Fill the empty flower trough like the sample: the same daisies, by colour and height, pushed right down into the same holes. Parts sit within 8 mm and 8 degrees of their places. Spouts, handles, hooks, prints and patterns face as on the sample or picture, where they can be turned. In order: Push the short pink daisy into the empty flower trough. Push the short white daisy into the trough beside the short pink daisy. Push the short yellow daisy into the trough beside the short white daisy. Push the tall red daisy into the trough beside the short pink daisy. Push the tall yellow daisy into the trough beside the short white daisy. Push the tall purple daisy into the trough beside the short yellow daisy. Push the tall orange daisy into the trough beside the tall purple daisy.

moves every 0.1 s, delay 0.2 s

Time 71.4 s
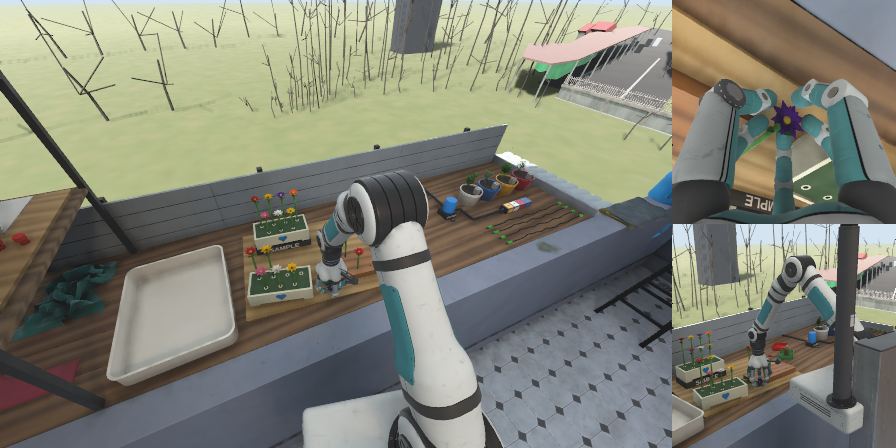C541 R493698390500600500400500507034t500475646i525492645m516522647r486519645l476492646e516558328

hold
hold
hold
Ri501499500
hold
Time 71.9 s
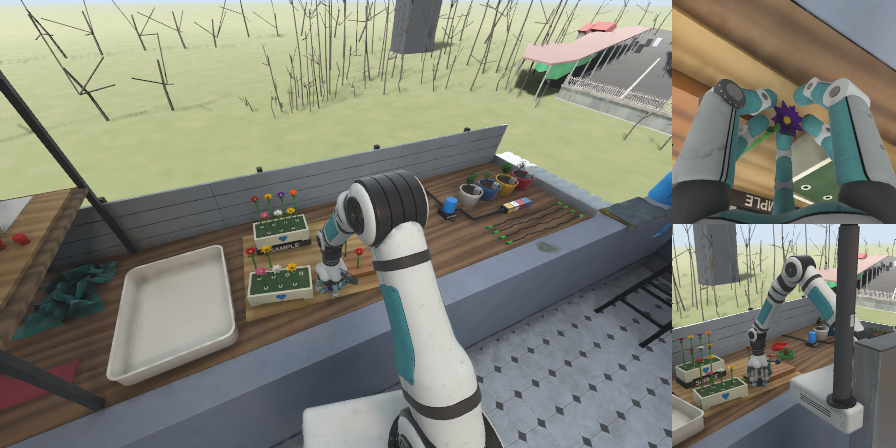C541 R493698390500600500400500507034t500475646i527491646m516522647r486519645l476492646e516558328

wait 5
Ri502500500m499499500
hold
hold
Ri502499500
hold
hold
hold
hold
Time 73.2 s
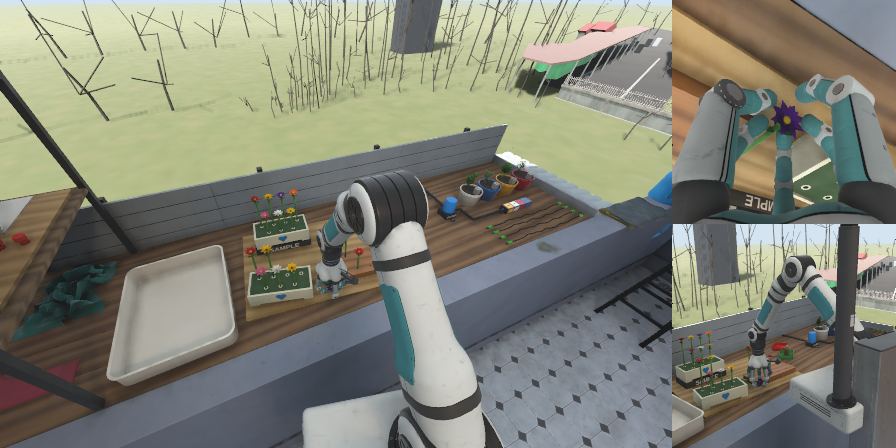C541 R493698390500600500400500507034t500475646i531490646m516522647r486519645l476492646e516558328

hold
hold
Rm501500500
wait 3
Rm499499499
hold
